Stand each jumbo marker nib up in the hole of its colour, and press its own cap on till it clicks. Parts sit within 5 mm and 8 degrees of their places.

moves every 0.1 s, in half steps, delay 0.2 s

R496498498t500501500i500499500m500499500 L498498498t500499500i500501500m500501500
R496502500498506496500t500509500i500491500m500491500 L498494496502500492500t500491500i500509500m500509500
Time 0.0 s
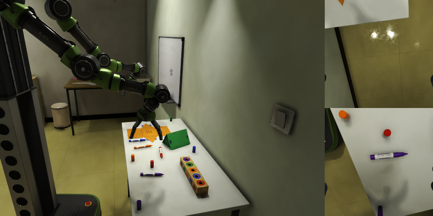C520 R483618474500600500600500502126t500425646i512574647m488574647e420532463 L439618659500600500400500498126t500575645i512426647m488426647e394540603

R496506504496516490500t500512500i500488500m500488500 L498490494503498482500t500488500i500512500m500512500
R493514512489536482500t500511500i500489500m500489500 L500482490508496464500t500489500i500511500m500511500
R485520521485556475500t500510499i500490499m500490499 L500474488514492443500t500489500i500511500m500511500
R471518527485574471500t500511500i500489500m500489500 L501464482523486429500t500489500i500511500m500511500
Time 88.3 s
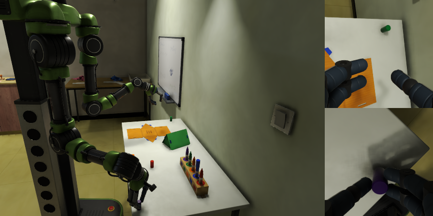C520 R480664415500600500448500415012t500484646i512514647m488514647e397608444 L493618619540584536590457500029t500524645i512478646m488478646e390608550

Rt500516493i500488495m500488495
Rt500526486i500481490m500481490
R500496500t500527484i500479489m500478489
R500478502t500526486i500478489m500478489
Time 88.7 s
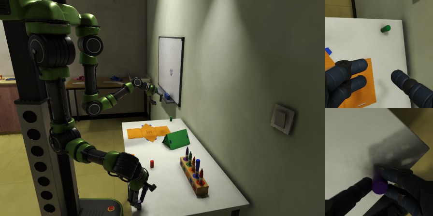C520 R480664415500600500448500415008t500487644i512512646m488512647e397608444 L493618619540584536590457500029t500524645i512478646m488478646e390608550

R506458510500498500500t500524487
R527442537498492500500
R552434568498486500500i500478489
R573436600498480500500
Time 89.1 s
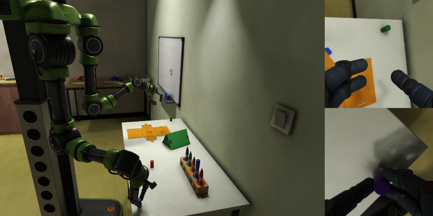C520 R481659417500600500449499414007t500488643i512512646m488512646e397608444 L493618619540584536590457500029t500524645i512478646m488478646e390608550

R588440619498476500500
R597444631498476500500
R599446635498476500500
R599448635498474500500
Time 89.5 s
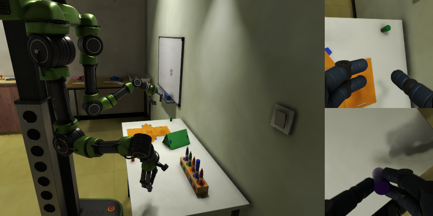C520 R494649434499600498459497409007t500488643i512512646m488512646e406608441 L494618619540584536590457500029t500524645i512478646m488478646e390608550

R599448635498474500500
R601448635498474500500
R601448635498474500500t500523488m500477488
R601446637498474500500
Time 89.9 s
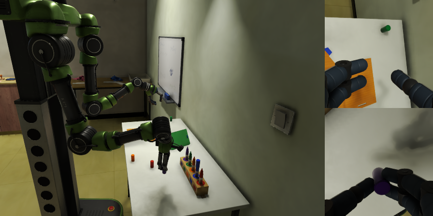C520 R510641455499600495472495404007t500488643i512512646m488512646e422605443 L493618619540584536590457500029t500524645i512478646m488478646e390608550

R599446635500474500500
R597446635500474500500
R592450627498474500500
R578458605498478498500
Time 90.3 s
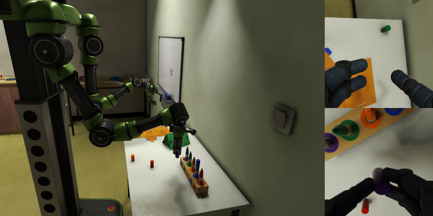C520 R525634474499600494485494401007t500488643i512512646m488512646e437600448 L494618619540584536590457500029t500524645i512478646m488478646e390608550

R557466580498484498500
R532478547
R515488522
hold
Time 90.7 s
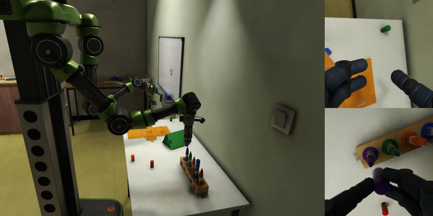C520 R538628491500600492497492400007t500488643i512512646m488512646e455588457 L494618619540584536590457500029t500524645i512478646m488478646e390608550

hold
R498498498502500500500
hold
hold
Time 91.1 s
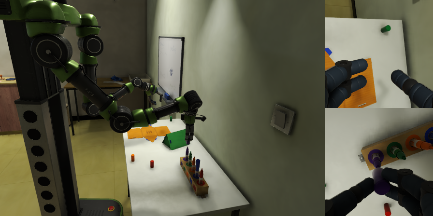C520 R538627492500600493497493400007t500488643i512512646m488512646e456588458 L493618619540584536590457500029t500524645i512478646m488478646e390608550

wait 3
R498498498
hold
Rt500522489i500477488
hold
hold
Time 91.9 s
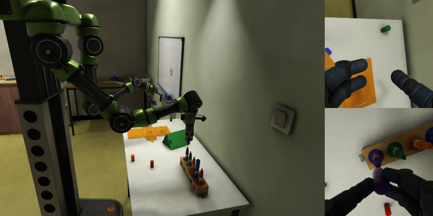C520 R538627492500600493497493400007t500488643i512512646m488512646e455588457 L493618619540584536590457500029t500524645i512478646m488478646e390608550

R498512500494500500500
R498528502490500500500
R498540502
R498546500494500500500
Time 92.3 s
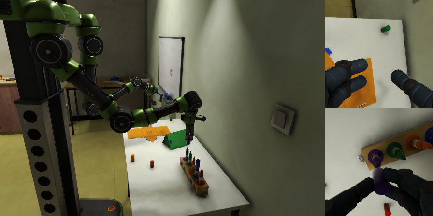C520 R538628492500600492497492400007t500488644i512511646m488512646e456588458 L493618619540584536590457500029t500524645i512478646m488478646e390608550

R498548500
R498546498
R496544498
R496538498
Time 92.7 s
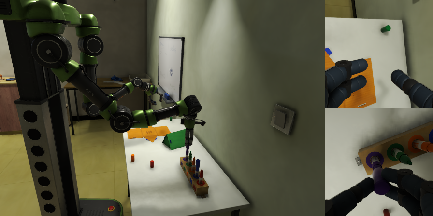C520 R538637492499599488497488401007t500488644i512511646m488512646e455588459 L493618619540584536590457500029t500524645i512478646m488478646e390608550

R496534498
R496534498
R496534498
R496526496t500525486i500479490m500479490
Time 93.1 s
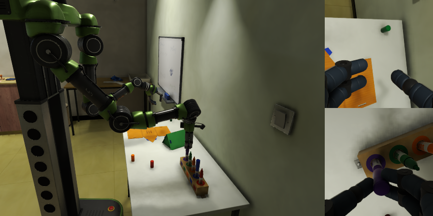C520 R538640492500599488497488401006t500488643i512511645m488511646e455588459 L493618619540584536590457500029t500524645i512478646m488478646e390608550

R496502496
R496478496
R496474496
hold
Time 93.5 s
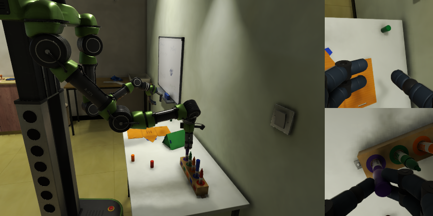C520 R538640492500599488497488401006t500489643i512512646m488512646e455588459 L493618619540584536590457500029t500524645i512478646m488478646e390608550

R496482498
hold
hold
hold
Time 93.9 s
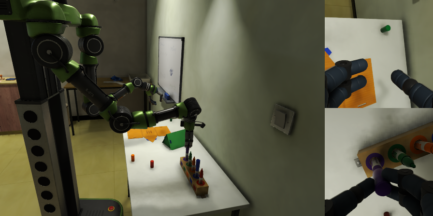C520 R538637492500599488497488401006t500489643i512512646m488512646e455588459 L493618619540584536590457500029t500524645i512478646m488478646e390608550

hold
hold
R498498500
R498498500
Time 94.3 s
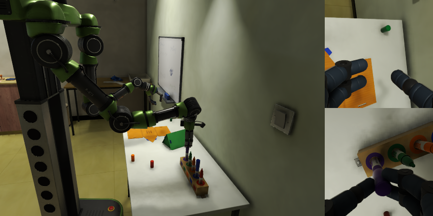C520 R538637492499599488497488401006t500489643i512512646m488512646e455588459 L494618619540584536590457500029t500524645i512478646m488478646e390608550

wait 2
R500506498
R498514498
R498520498
R498520498
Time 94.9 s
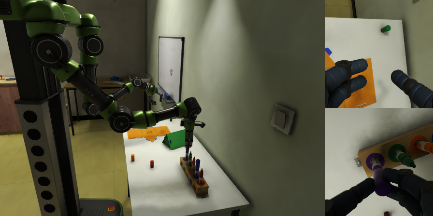C520 R538638492499599488497488401006t500489643i512512646m488512646e455588459 L493618619540584536590457500029t500524645i512478646m488478646e390608550

R498514500
hold
Rt500523488m500477490
R498506498
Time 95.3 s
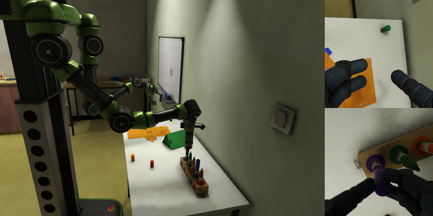C520 R538640492500599488497488401006t500489643i512512646m488512646e455588459 L493618619540584536590457500029t500524645i512478646m488478646e390608550

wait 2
Rt500512495i500489496m500488496
Rt500501500i500499500m500499500
Rt500499500i500501500m500501500
Rt500498500i500503500m500503500
Rt500497500i500503500m500503500
Rt500493500i500508500m500507500
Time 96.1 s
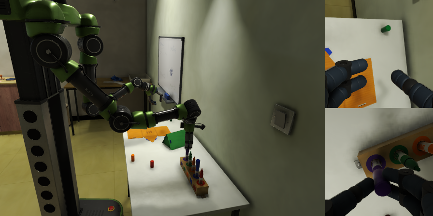C520 R539640492500599488497488401010t500487644i512514646m488514646e455588459 L493618619540584536590457500029t500524645i512478646m488478646e390608550

Rt500490501i500509500m500508500
Rt500492501i500506500m500506500
Rt500496501
Rt500499501
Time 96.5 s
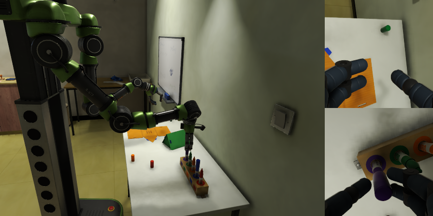C520 R539641492499599488497488401026t500479644i512521646m488521647e455588459 L494618619540584536590457500029t500524645i512478646m488478646e390608550

R496488498
R494472498
R468462501502496500500
R428470506504492500500
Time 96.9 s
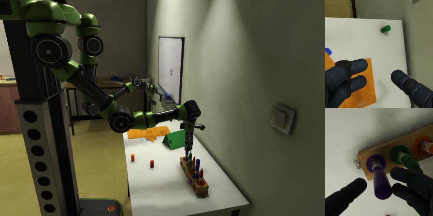C520 R538640492499599488497488401029t500476645i512522646m488523647e455588459 L493618619540584536590457500029t500524645i512478646m488478646e390608550

R386488510504488502500
R356508513506486502500
R340520515506486502500
R334528516506484502500
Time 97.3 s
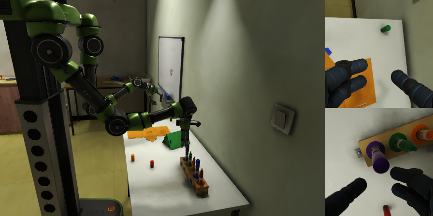C520 R527636493500600490501490401029t500476645i512523646m488523647e443596457 L494618619540584536590457500029t500524645i512478646m488478646e390608550

R332532516506484502500
R334532516508484502500
R334532516508484502500
R334532516508484502500
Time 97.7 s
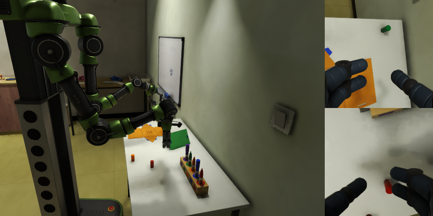C520 R505640496500600493509493401029t500476645i512523646m488523647e427603454 L493618619540584536590457500029t500524645i512478646m488478646e390608550

R338534514508484502500
R344536513506486502500
R370540510506488502500
R410546507
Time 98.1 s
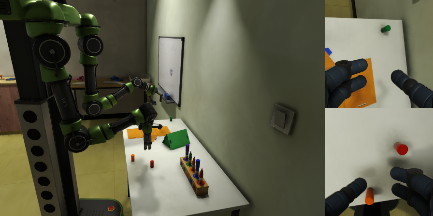C520 R476646499501600498519498402029t500476645i512522646m488523647e401608444 L493618619540584536590457500029t500524645i512478646m488478646e390608550

R452540504504494500500
R480528501
hold
hold
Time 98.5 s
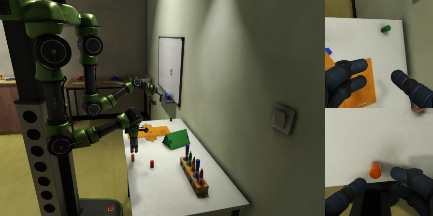C520 R462653500500600500523500403029t500476645i512522646m488523647e392608439 L493618619540584536590457500029t500524645i512478646m488478646e390608550

hold
hold
R496512502
R494526506498502502500
